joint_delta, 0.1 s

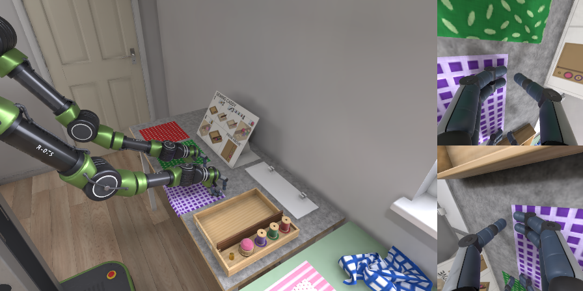R joints -15 22 45 -94 -14 -81, 716 -102 28, 48 -1 -88, -88 1 -48, 12, tips 0 -15 145, 12 14 147, -12 14 147. L joints -16 23 44 -96 -14 -79, 716 91 27, 48 0 -88, 88 -1 48, 12, tips 0 15 146, 12 -14 147, -12 -14 147. Torso joints 747. Base. Camera 275 -824 837, 42 72 -56, 86 -51 0

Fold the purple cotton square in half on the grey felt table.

R500522443368495637500t500500501i500500500m500500500 L500524443385494620499t500500500i500500500m500500500
